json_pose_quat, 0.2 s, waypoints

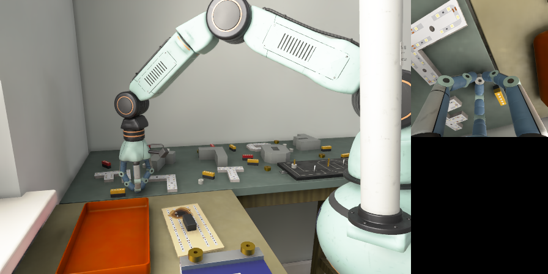R 521 281 15, 0 0 -100, -4 100 0, 12, tips 0 -14 145, 12 7 146, -12 7 146. Base. Camera -205 687 381, 70 -66 -25, -69 -73 0
{"arm": {"position": [0.521, 0.281, 0.015], "rotation": [0.001, 0.018, -1.000, -0.001], "gripper": 0.012, "thumb": [0.000, -0.014, 0.145], "index": [0.012, 0.007, 0.146], "middle": [-0.012, 0.007, 0.146]}, "base": [0.000, 0.000, 0.000]}

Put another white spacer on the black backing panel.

{"arm": {"position": [0.520, 0.279, 0.032], "gripper": 0.000, "thumb": [0.000, -0.005, 0.142], "index": [0.000, 0.000, 0.139], "middle": [0.000, 0.000, 0.139]}}
